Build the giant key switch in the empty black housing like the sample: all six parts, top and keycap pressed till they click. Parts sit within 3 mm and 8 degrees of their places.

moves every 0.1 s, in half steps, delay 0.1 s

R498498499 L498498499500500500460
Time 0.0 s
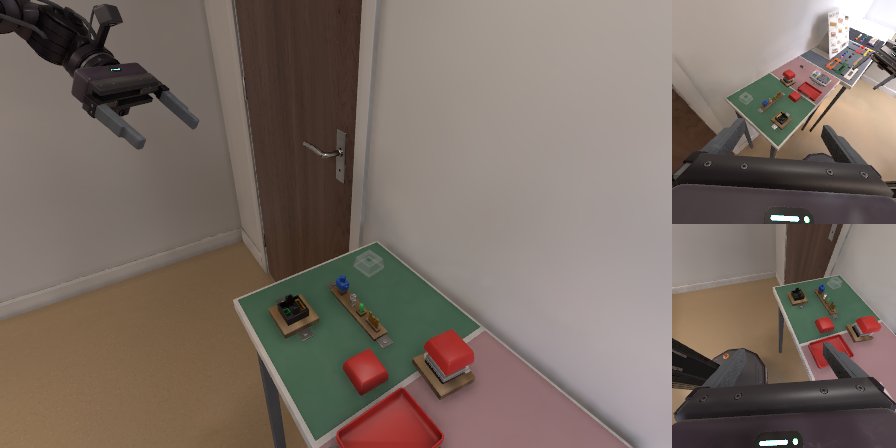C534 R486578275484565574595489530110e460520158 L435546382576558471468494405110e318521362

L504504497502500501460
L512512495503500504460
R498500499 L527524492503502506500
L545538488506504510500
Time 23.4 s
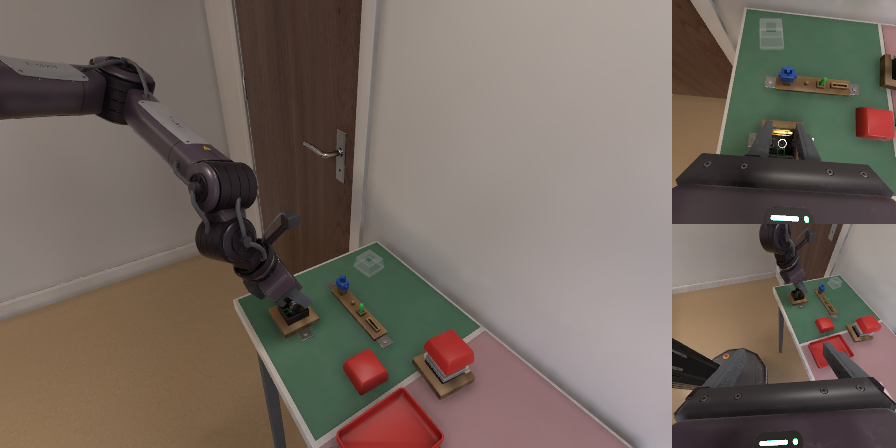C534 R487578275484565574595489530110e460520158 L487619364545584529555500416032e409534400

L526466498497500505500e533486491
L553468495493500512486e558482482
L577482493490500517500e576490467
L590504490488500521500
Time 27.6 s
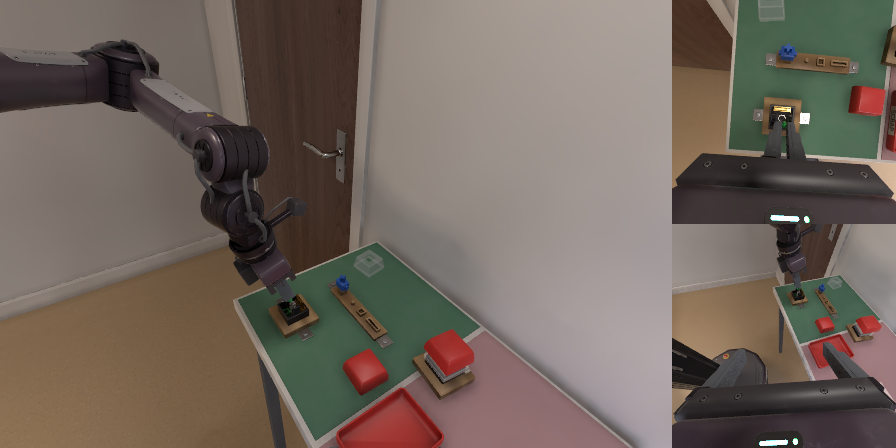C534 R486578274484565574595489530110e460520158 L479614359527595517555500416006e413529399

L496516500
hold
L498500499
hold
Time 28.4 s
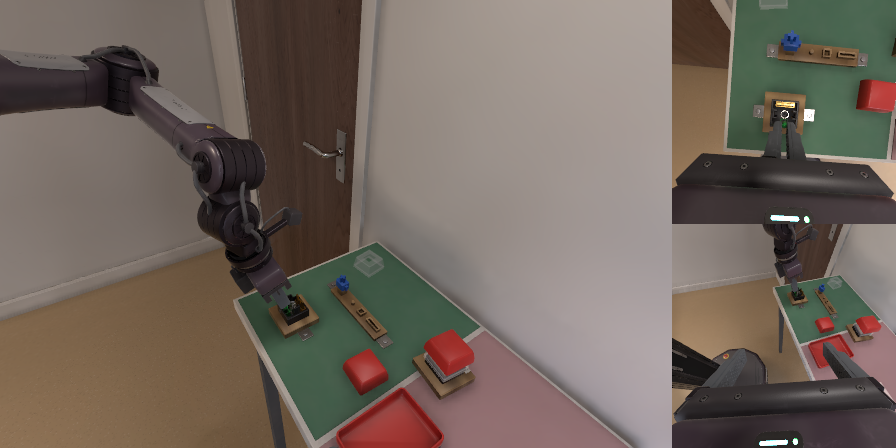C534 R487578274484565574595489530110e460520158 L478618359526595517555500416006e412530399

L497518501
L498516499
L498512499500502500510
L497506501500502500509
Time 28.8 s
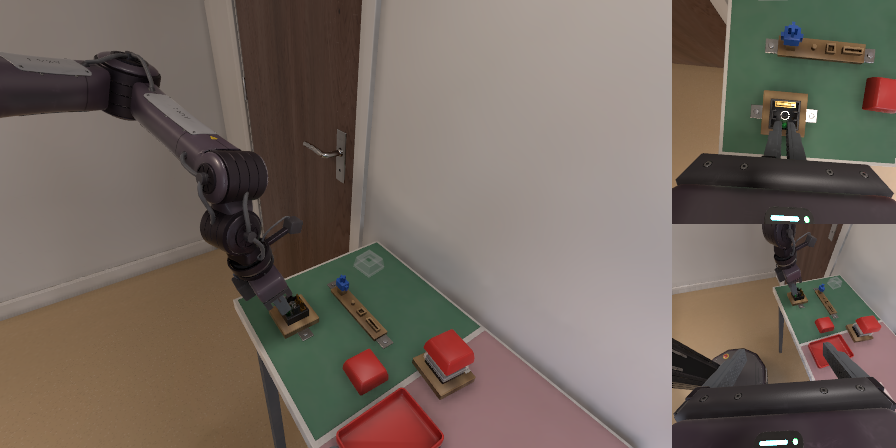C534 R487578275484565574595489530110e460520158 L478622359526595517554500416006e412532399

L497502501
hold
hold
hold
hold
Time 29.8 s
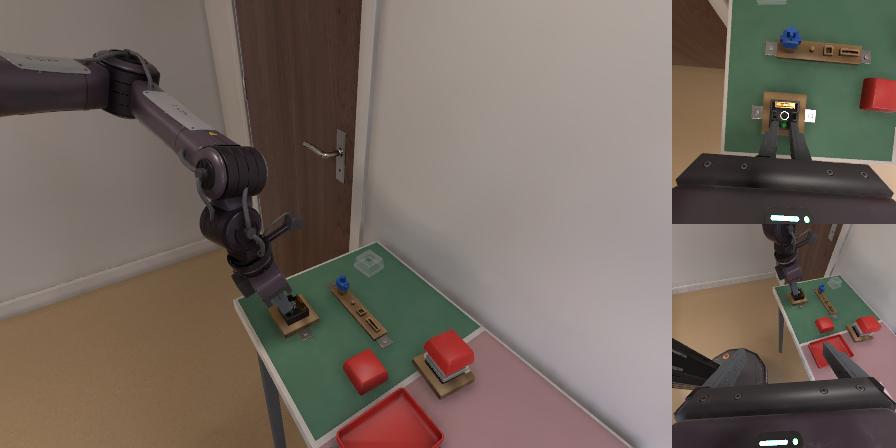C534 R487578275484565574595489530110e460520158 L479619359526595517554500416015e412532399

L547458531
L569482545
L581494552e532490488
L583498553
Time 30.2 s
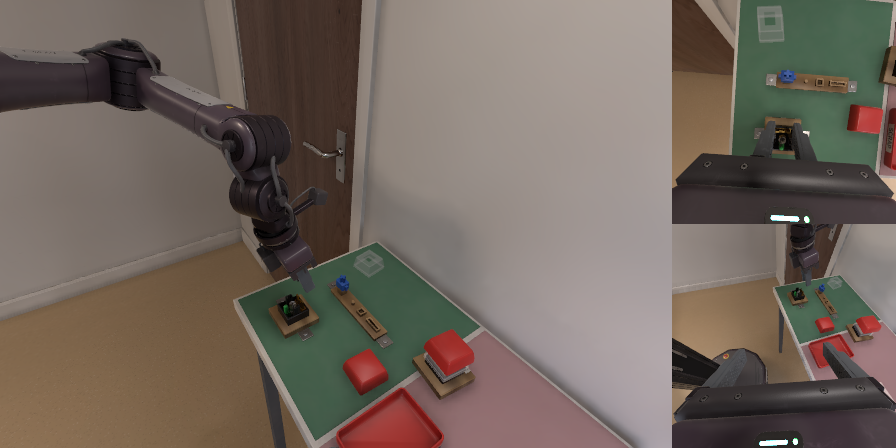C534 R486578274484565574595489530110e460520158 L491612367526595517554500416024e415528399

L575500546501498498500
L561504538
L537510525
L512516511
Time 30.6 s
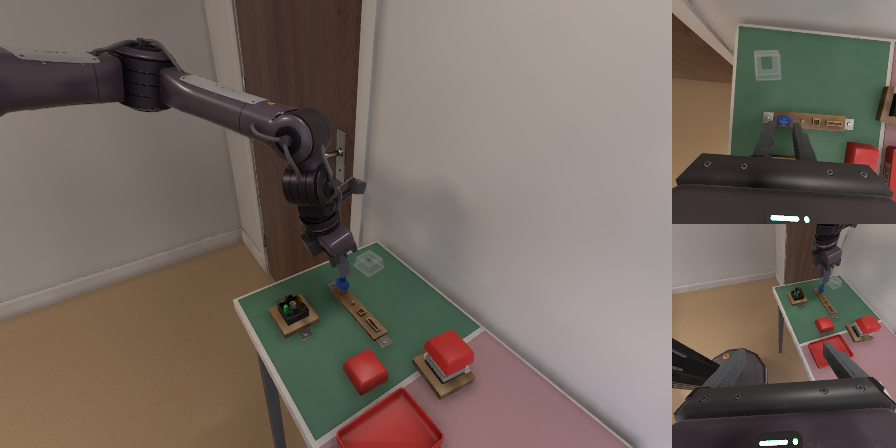C534 R487578275484565574595489530110e460519158 L506612377526595517555500416024e423527395

L501514503
L497504501
hold
hold
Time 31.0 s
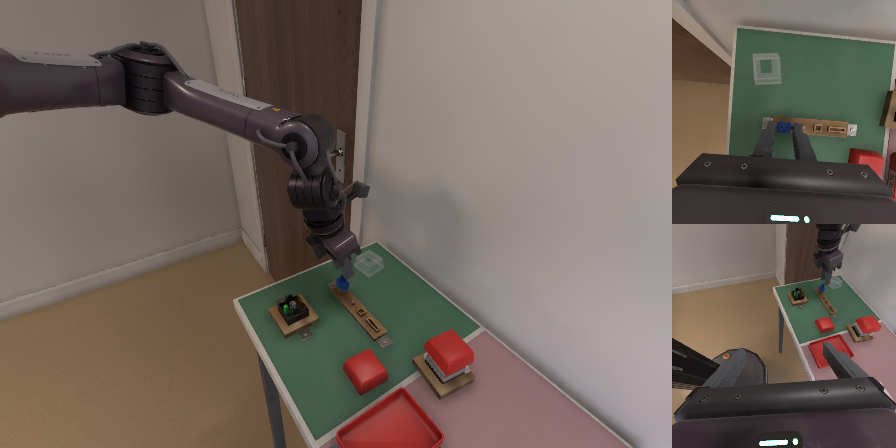C534 R487578275484565574595489530110e460519158 L507615377526595517555500416024e424528394

L497508498498500499500
L497518498
L498522499
L498518499
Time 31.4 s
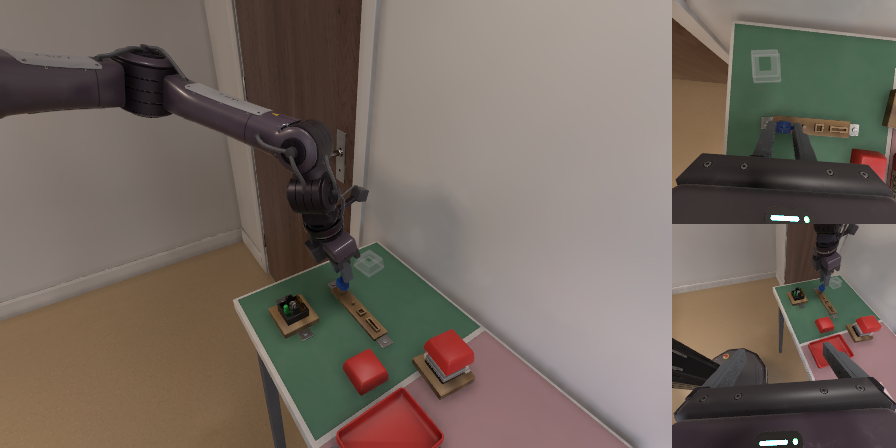C534 R487578275484565574595489530110e460519158 L507617377526595517555500416024e423529394

L498510499
hold
hold
L496498500500500500485
hold
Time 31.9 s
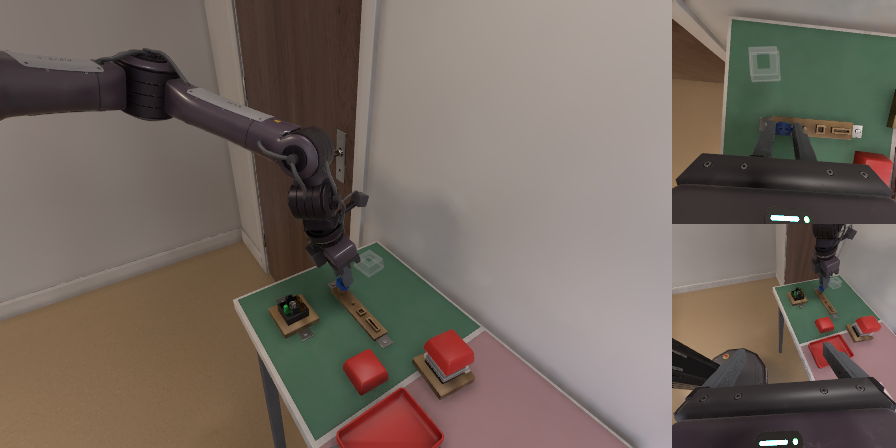C534 R487578275484565574595489530110e460519158 L507620377526595517555499416024e424531394

L497500501
hold
hold
hold
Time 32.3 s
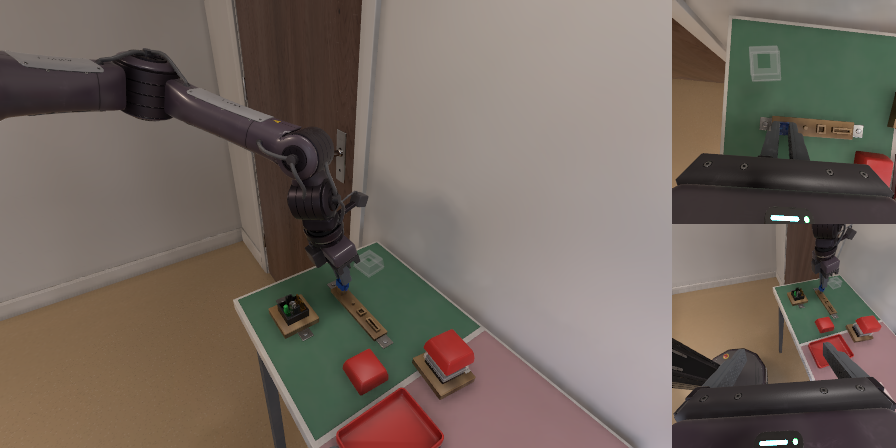C534 R487578275484565574595489530110e460519158 L507620377526595517555500416012e424531394

L498498499500500500496
hold
hold
hold
L497490501
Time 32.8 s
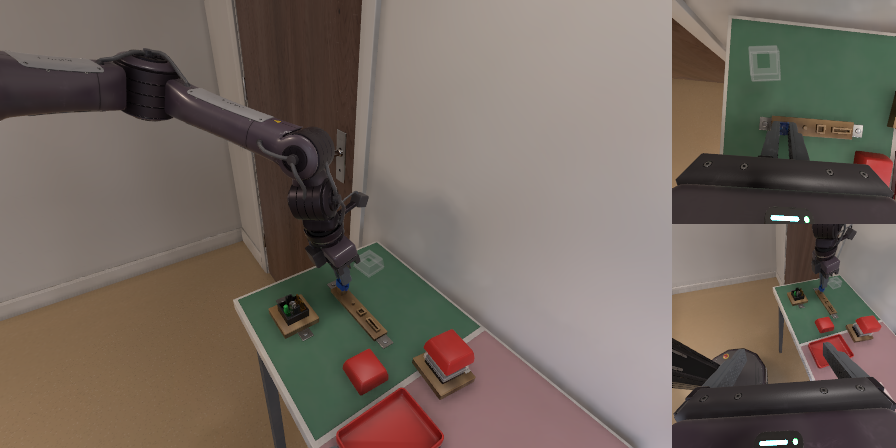C534 R487578275484565574595489530110e460519158 L507620377526595517555500416012e424531394

L497476501
L494454499
L488440493
L463448480
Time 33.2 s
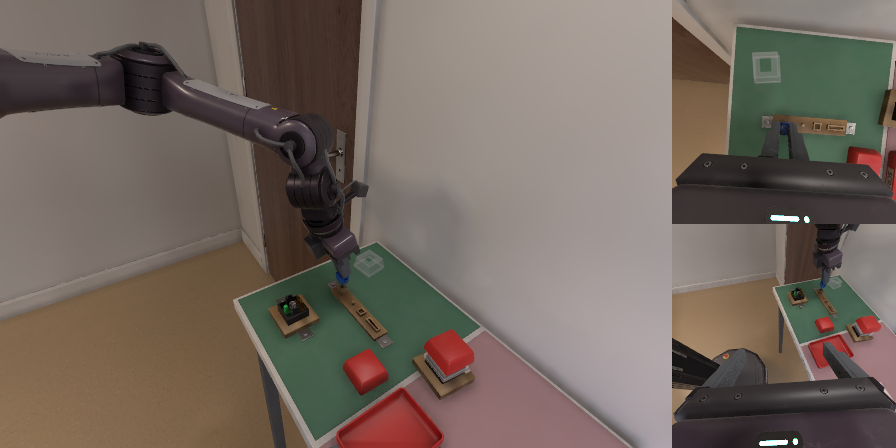C534 R487578275484565574595489530110e460519158 L507613377527595517555499416012e423529395

L436466462
L424484456e473488515
L421496454
L428504458e482492508
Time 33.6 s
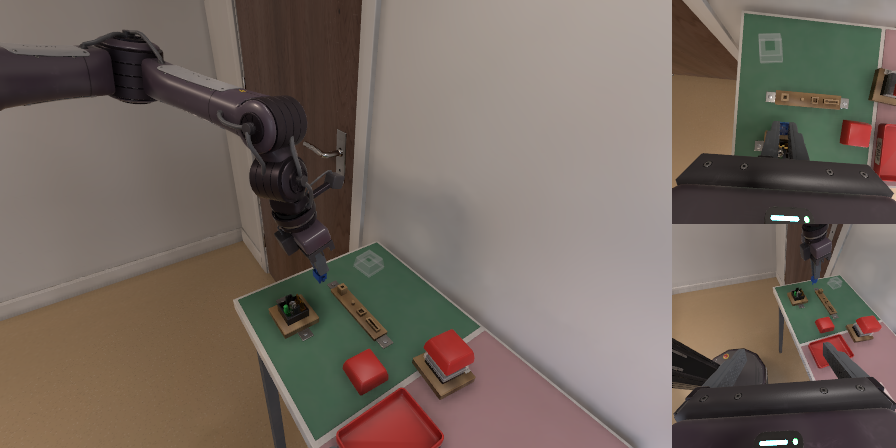C534 R486578275484565574595489530110e460519158 L493606368527595517555499416012e417525398

L440508464e491488504
L464514478
L484520491
hold
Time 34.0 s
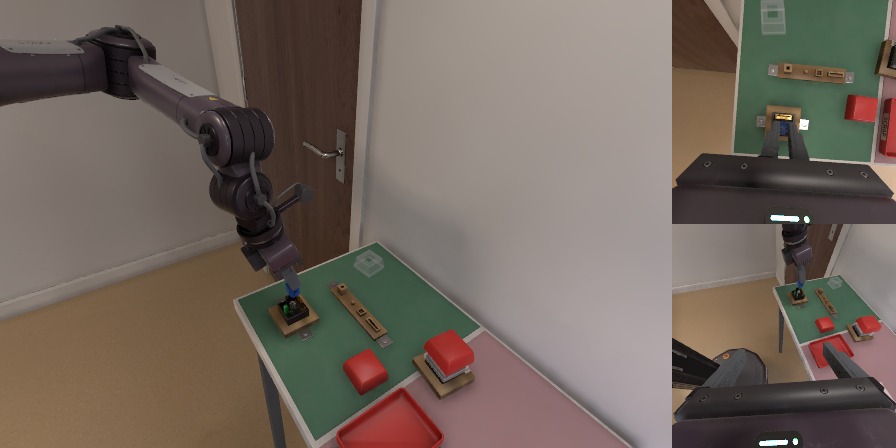C534 R487578274484565574595489530110e460520158 L483609362526595517555500416012e414524400

hold
hold
hold
L498506499
L498514499
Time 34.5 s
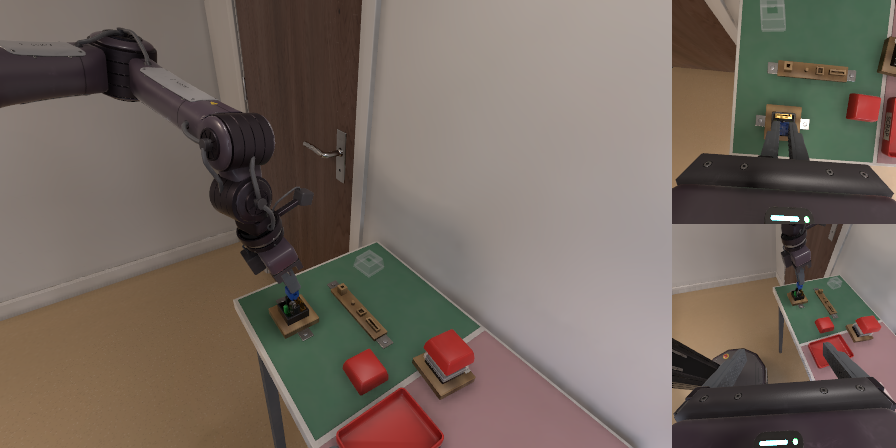C534 R487578275484565574595489530110e460520158 L483610362526595517555500416012e414524400

L497520501503502499500
L497520501
L497516501500500500500
L497512501500500500510
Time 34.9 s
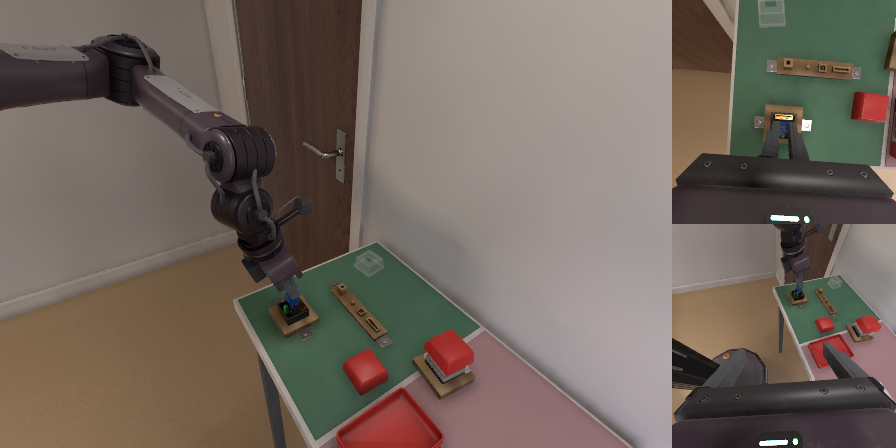C534 R487578275484565574595489530110e460520158 L483614362526595517554500416012e414526399

L498506499
L498502499
hold
hold
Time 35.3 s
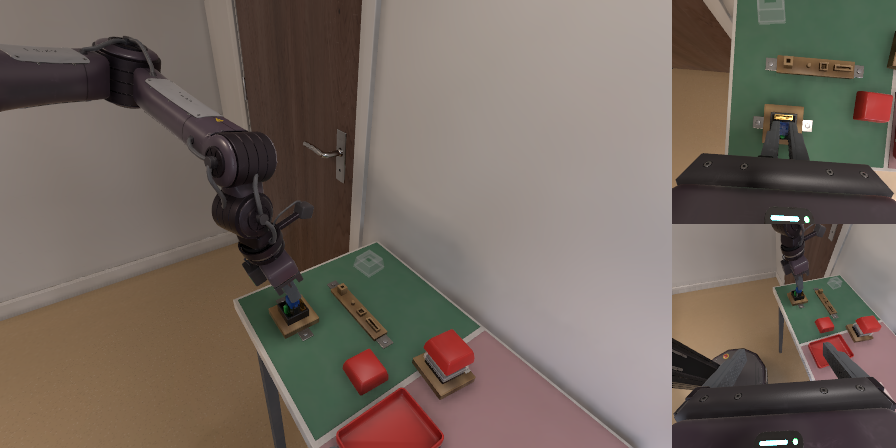C534 R487578275484565574595489530110e460520158 L483616361526595517554500416012e414527399

hold
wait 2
L497486501
L501474503500498500540
L516464516500498500540
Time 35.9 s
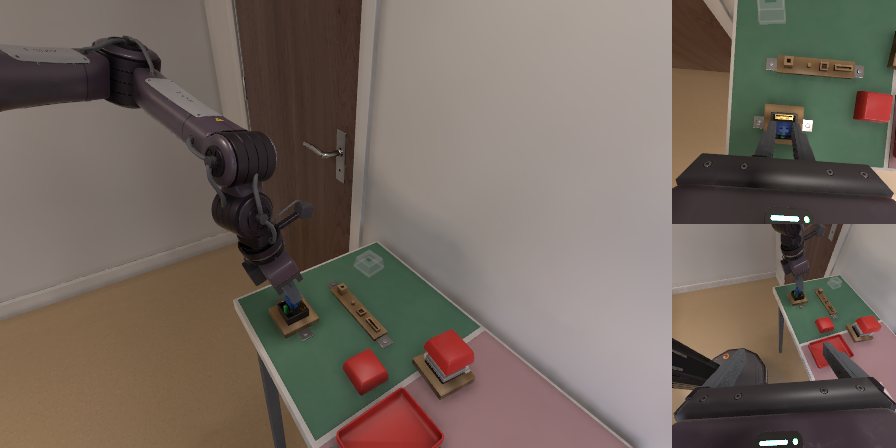C534 R487578275484565574595489530110e460520158 L483615362526595517554500416022e414527399

L534462533500498500540
L553476552500496500540
L567492565500494500540
L572502568501492498530
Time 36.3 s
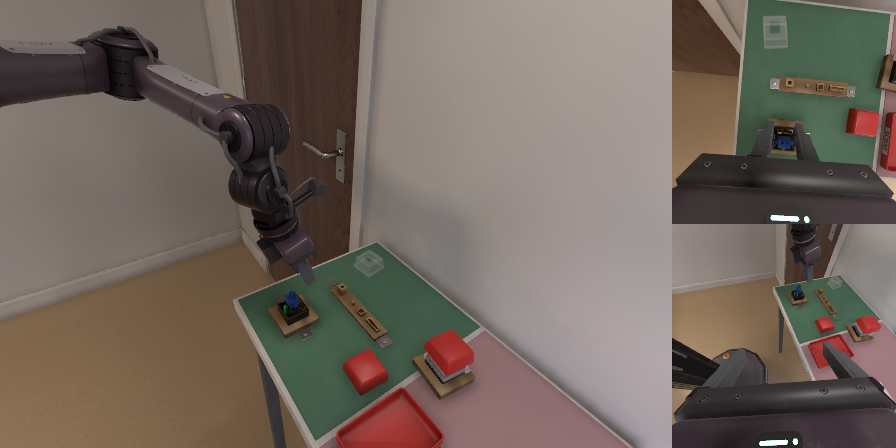C534 R486578274484565574595489530110e460520158 L490608369526595518556500417036e415524399

L575502567499492497500e535498483
R497498498 L574502569501494498500e542494478
L574500569502494497500
L571504567501494498500
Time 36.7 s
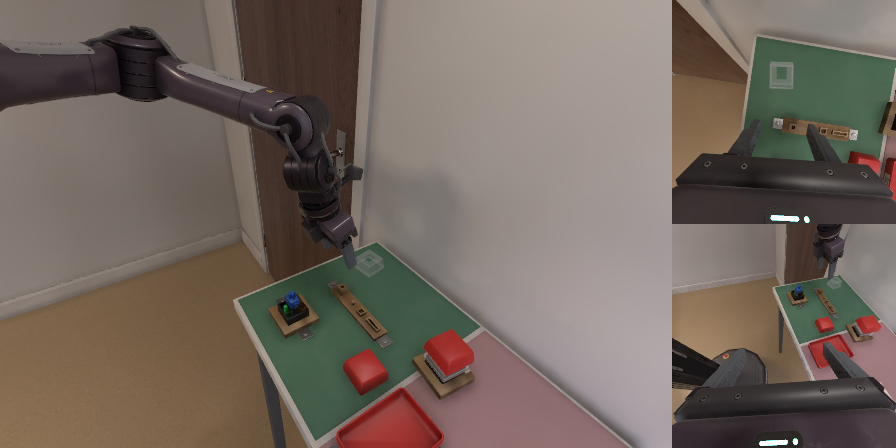C534 R487578275484565574595489530110e460519158 L507609384525595519561500420066e422523396

L565514564501494498500
L552534550501494498500
L536550534501496498500
L516546516501498498500
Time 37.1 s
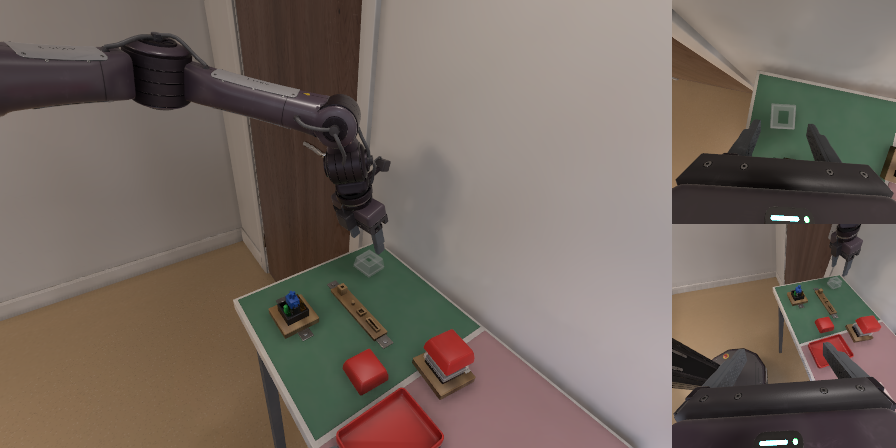C534 R487578275484565574595489530110e460519158 L522613398525595521564500423066e433526389

L502532505501498498500
L496516500
L496504500
hold
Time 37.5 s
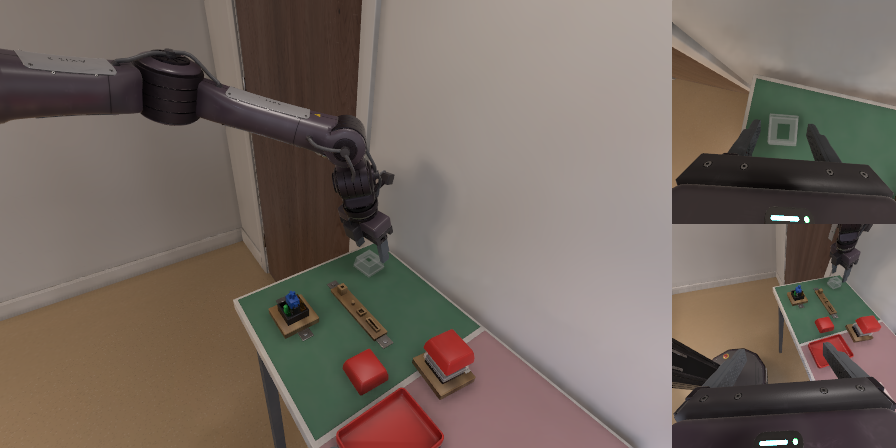C534 R487578274484565574595489530110e460519158 L524620400525594521565500424066e436529385

hold
L497506498
L497512498
L496522500
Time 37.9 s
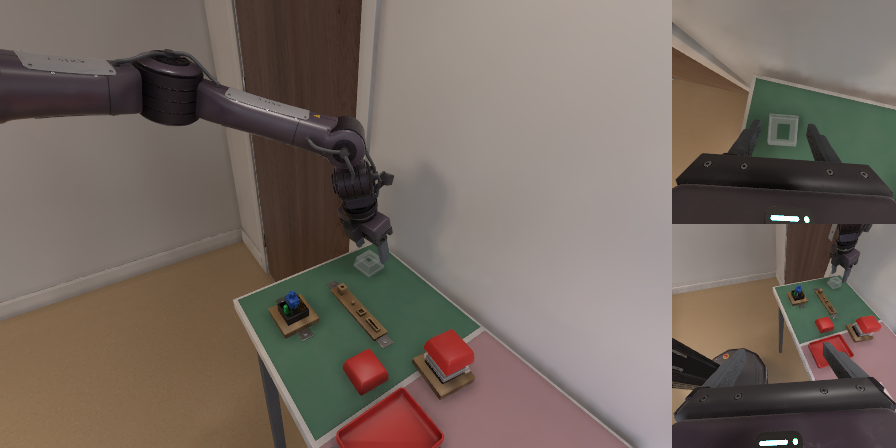C534 R487578274484565574595489530110e460519158 L524621400525594522565500424066e436530385

L496530500
L497524498
L497514498
hold
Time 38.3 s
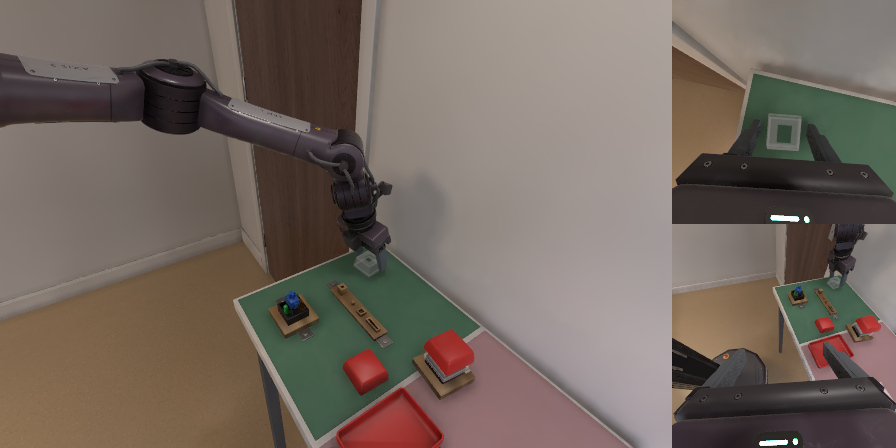C534 R487578275484565574595489530110e460519158 L524627400525594522565500424066e437533384

hold
L497498501501500498474
hold
hold
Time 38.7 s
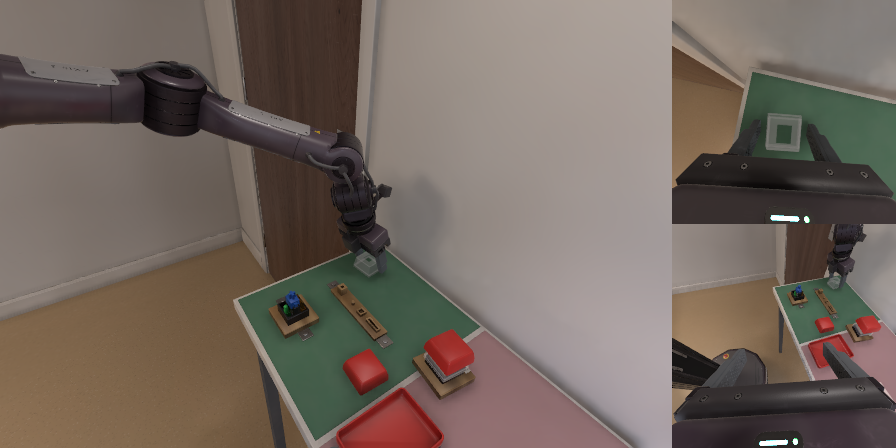C534 R487578274484565574595489530110e460519158 L524628400526594522565500424066e437533384

L498500499
hold
hold
hold
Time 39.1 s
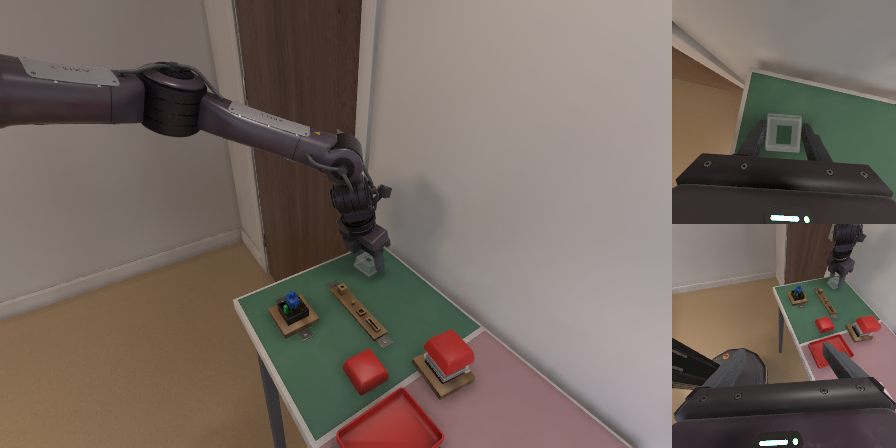C534 R487578274484565574595489530110e460519158 L524628400526594522565500424050e437533384

hold
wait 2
L496488500500504500500
L497476498500510500500
L499458497500520500500
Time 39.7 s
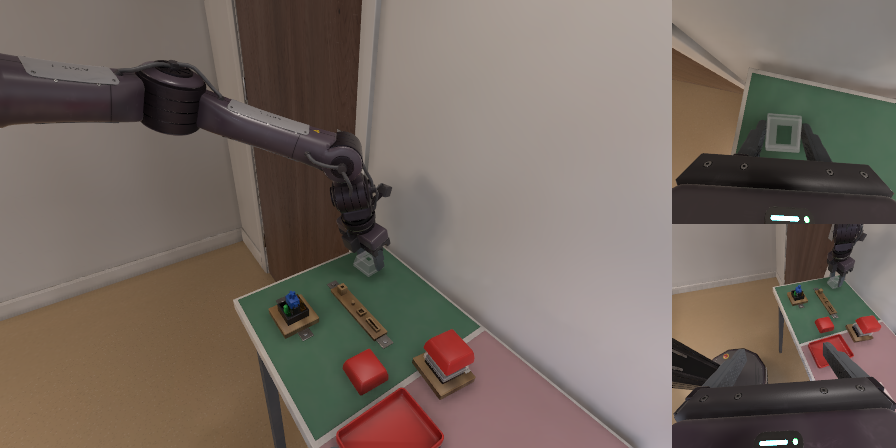C534 R487578274484565574595489530110e460519158 L524626400526594521563500423049e436533384

L497444496500528500500
L492438493500532500500
L486444488500534500500
L482454483500536500500
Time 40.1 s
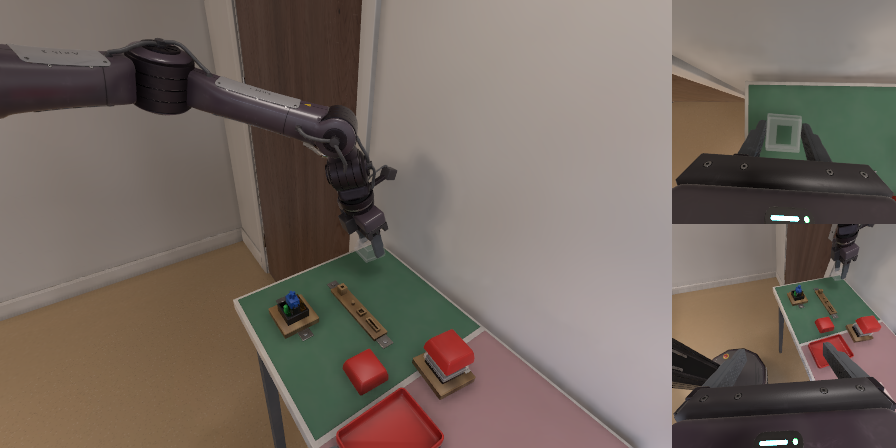C534 R487578274484565574595489530110e460519158 L523615399530594516545500411049e432527389

L478464478500536500500
L473474474499536502500
L468482471499536502500
L463490468498536499500
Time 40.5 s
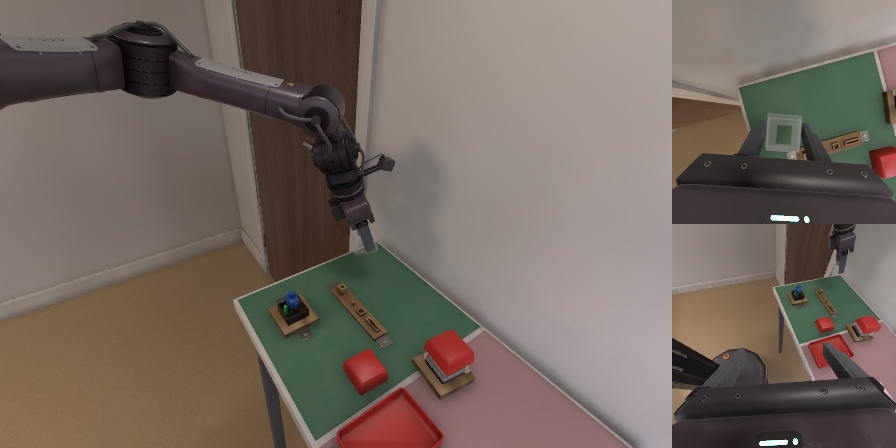C534 R487578275484565574595489530110e460519158 L519608393533594507519500402049e425522394

L460494464498536499500
L461496463500536500500e477488512
L460498462500534500500
L459500463500534500500
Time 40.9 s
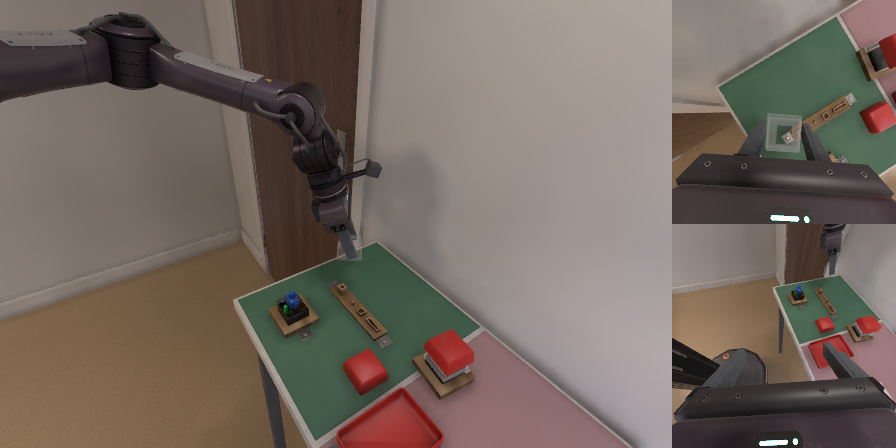C534 R486578275484565574595489530110e460519158 L510607385534594497491500400049e417519399

L459498463500536500500
L457498462500536500500
L457498462499536502500
L460498462499536502500
